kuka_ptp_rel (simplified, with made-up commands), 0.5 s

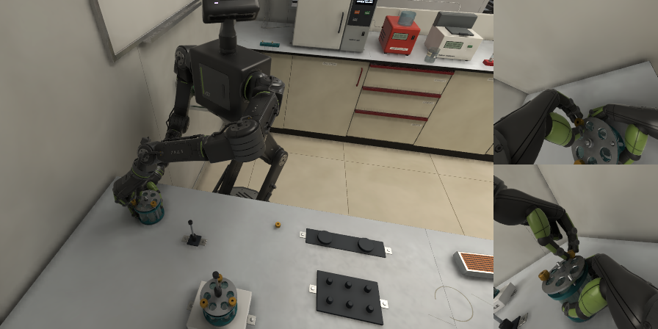R joints 14 8 -40 94 -4 -23 90, 515 85 37, 31 88 -36, 95 -28 13, 72, tips 15 10 125, 21 103 125, 4 90 126, -13 93 122, -27 93 108. L joints 98 31 -113 96 66 -43 50, 552 69 102, 0 1 -100, -88 48 0, 10, tips 16 -33 124, 23 -58 125, 6 -58 125, -10 -41 57, -21 -41 52. Torso joints 451. Base. Camera 726 740 824, -54 -49 -69, -68 73 1

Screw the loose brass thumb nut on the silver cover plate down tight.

R: GRIP(56.9)
L: PTP_REL {A1 -8.97, A2 1.82, A3 12.52, A4 -11.93, A5 34.08, A6 -1.52, A7 -65.75}
L: GRIP(0.0)
L: SET_ring({ring_x -0.5, ring_y -0.9, ring_z -0.4})
L: SET_little({little_x -0.4, little_y -1.0, little_z -0.7})
